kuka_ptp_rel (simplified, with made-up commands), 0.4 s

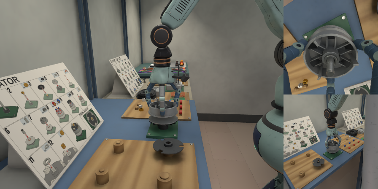R joints -19 19 118 -4 37 -31, 388 137 92, 0 0 -100, 61 80 0, 97, tips 0 -57 147, 49 28 147, -48 28 147. Torso joints 287. Base. Camera 97 789 342, 48 -83 -27, -87 -49 -4

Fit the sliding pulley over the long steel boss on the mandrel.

PTP_REL {A1 -0.07, A2 -0.01, A3 -0.07, A4 -0.01, A5 0.08, A6 0.07}
GRIP(115.9)
SET_thumb({thumb_x 0.0, thumb_y -13.6, thumb_z 0.1})
SET_index({index_x 13.1, index_y 8.2, index_z -0.1})
SET_middle({middle_x -14.4, middle_y 8.2, middle_z 0.0})
